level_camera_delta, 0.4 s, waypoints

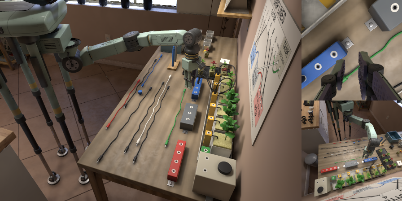R 202 625 906, 6 99 -9, -83 0 -55, 21. Base. Camera 724, -1 63 78, 100 1 0

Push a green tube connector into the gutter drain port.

R482523544513573503500 B500500500
